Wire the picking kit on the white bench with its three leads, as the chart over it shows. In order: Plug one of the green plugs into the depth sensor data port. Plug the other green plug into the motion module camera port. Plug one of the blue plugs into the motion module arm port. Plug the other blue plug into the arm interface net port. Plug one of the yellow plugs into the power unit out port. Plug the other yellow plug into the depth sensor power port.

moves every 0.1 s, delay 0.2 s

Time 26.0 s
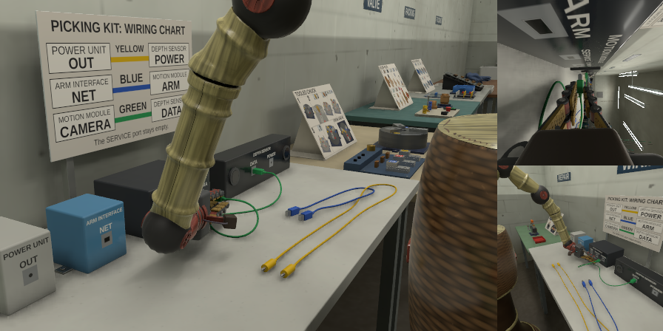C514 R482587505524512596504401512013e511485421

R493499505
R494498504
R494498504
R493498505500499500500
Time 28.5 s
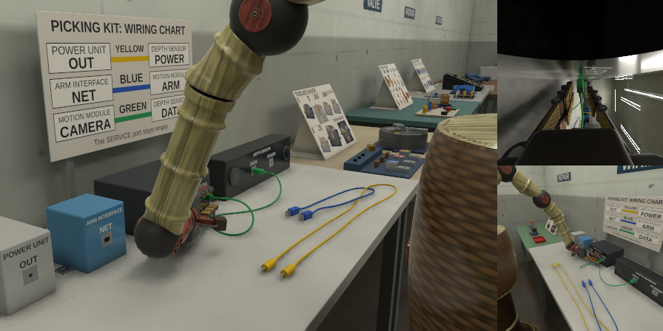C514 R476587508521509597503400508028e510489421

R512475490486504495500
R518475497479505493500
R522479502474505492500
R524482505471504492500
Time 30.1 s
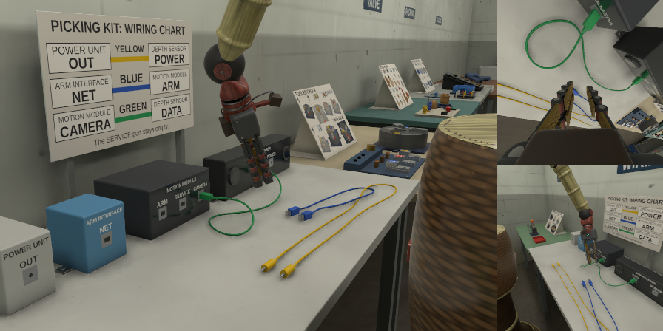C514 R509573514524594526471481594028e539423453

R532509515477484511500
R530512514479484513500
R527515512481483515500
R524518510484483516500
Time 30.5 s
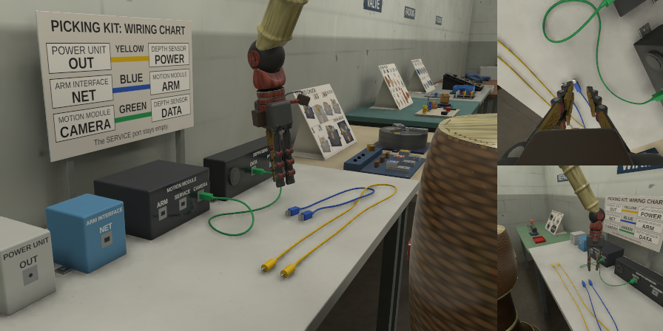C514 R520576520512599500455505589028e549425464

R518518506487485516500
R511515503492489514500
R505509500496494509500
R502503498
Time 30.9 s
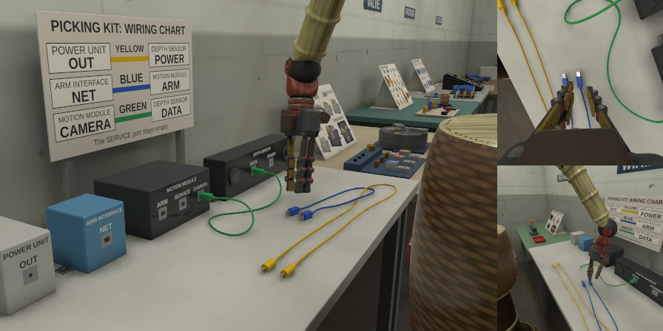C514 R530583524494597477434513574028e561435477

R500499498500499501500
hold
hold
hold
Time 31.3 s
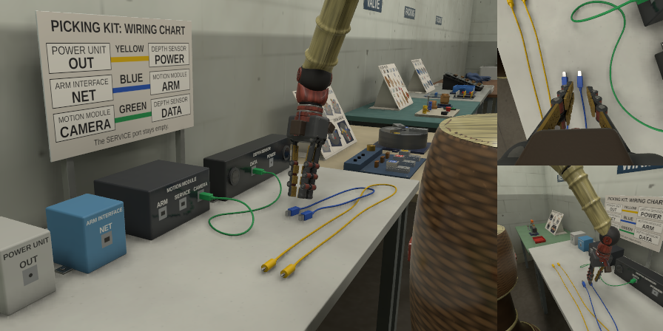C514 R531586525487595473429510570028e564439480

hold
R500498497
hold
hold
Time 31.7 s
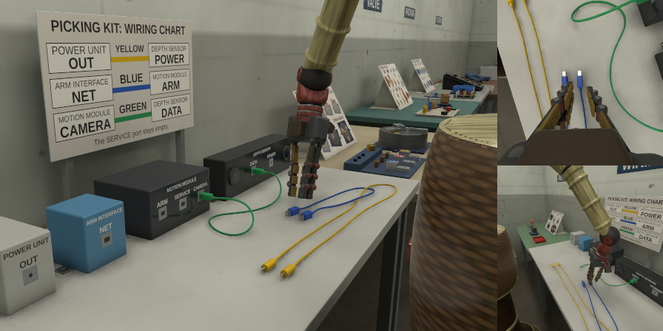C514 R531586525487595473429510570028e564439480

hold
hold
R499507496500500500495
R497515493499500499500
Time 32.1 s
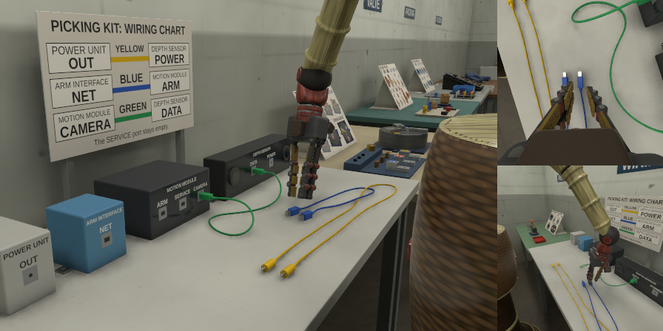C514 R531586524487595473429510570028e564439480

R497518492
R497513495
R499507497501500500500
hold
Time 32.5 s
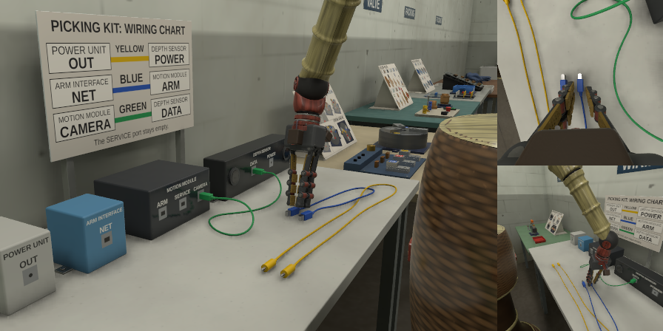C514 R530593523488595472429512570023e562444481

hold
R501497499500500500477
hold
hold
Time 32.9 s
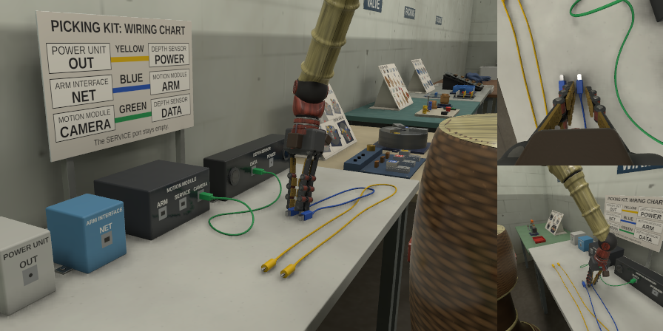C514 R530593522488595472429511570023e562444481

hold
hold
hold
hold
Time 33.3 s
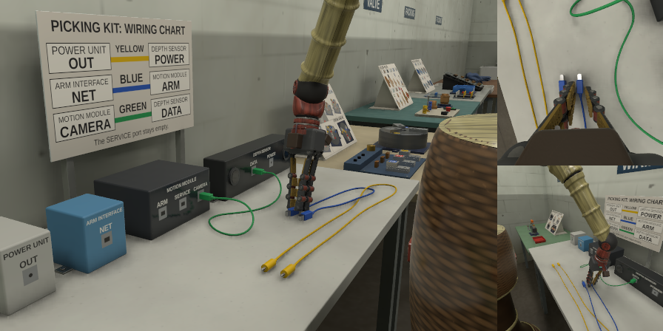C514 R530593522488595472429512570018e562444481

hold
hold
hold
hold
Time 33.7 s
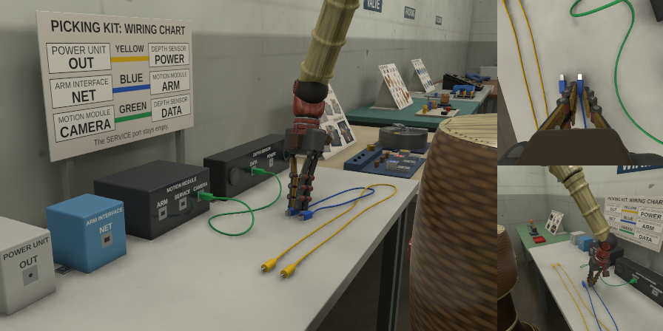C514 R530593522488595472429512570013e562444481

R500491498
R500484498
R500485499
R501493498
hold
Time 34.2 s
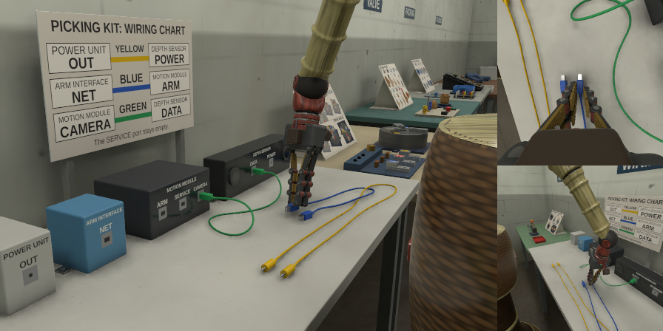C514 R529590522488595473429511570013e562442480

hold
hold
R496489494502502498500
R490481489504504494500
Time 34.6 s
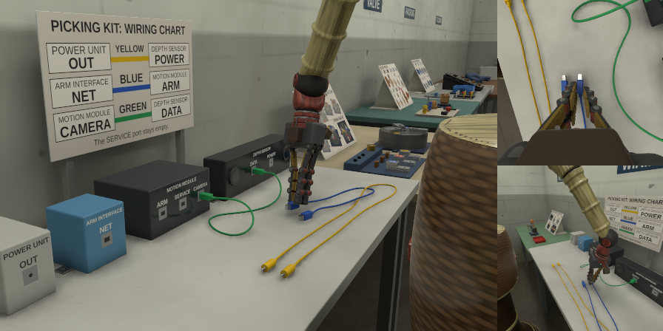C514 R530590522489595472429512570013e562441480

R480473481508509488500
R472473473512513483500
R466476469516516482500
R465481467518517483500
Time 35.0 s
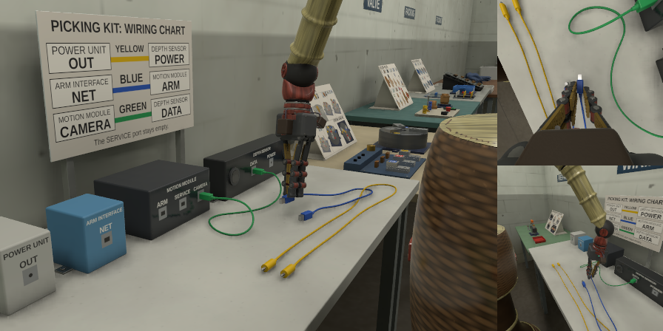C514 R523581516499599483440513579013e554430471

R467486468519517486500
R468489469521516488500
R468492469523515490500
R467494469525515492500
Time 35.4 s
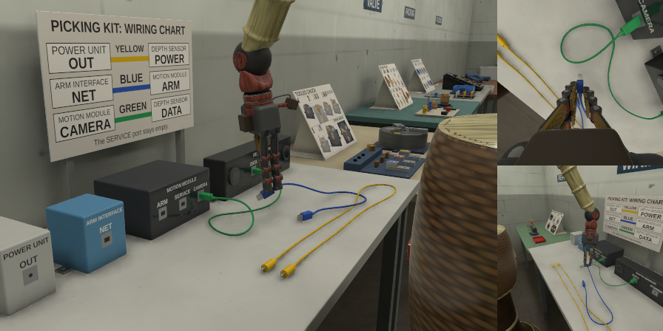C514 R510576505517599504459503591013e542423458

R467496469526514494500
R469499470527512496500
R470500473529510498500
R472502475530509500500
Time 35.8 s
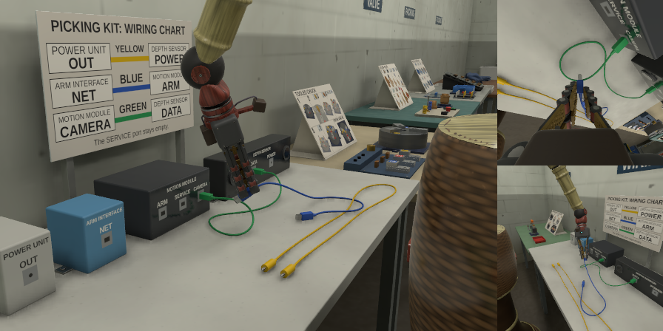C514 R497574493530590532476475594013e527424440

R473504476530507502500
R474505478530506503500
R475507480530504505500
R476509482529502506500
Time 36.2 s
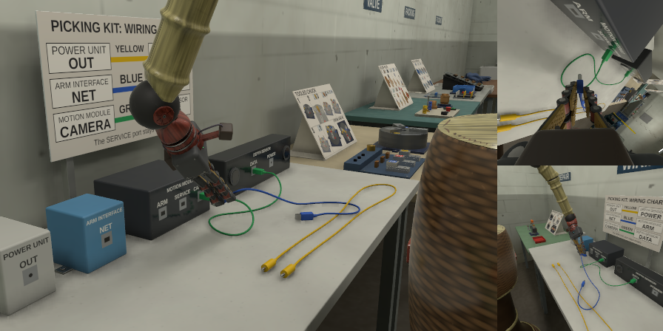C514 R485576483536570562486439578013e514435422

R478511485529500507500
R479511488529498508500
R480514491529496509500
R481516495527495509500
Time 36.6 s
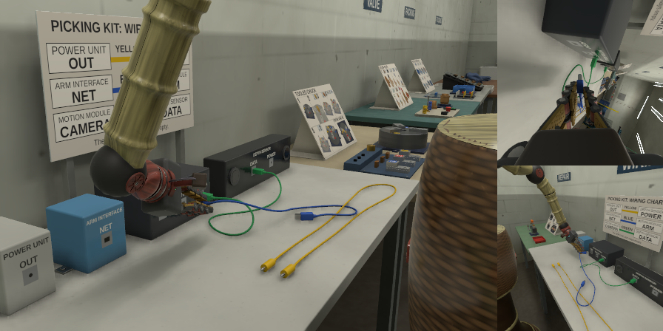C514 R474579476533543584495412548013e504455408

R487514499521495508500
R493511502515496506500
R498505502
R501502501503499501500
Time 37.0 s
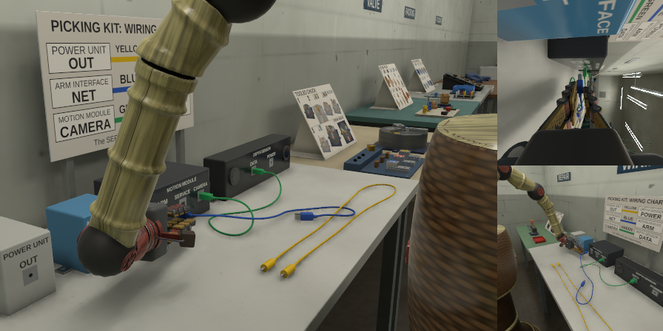C514 R466585473524516596504401516013e500479401

R501498501
hold
hold
hold
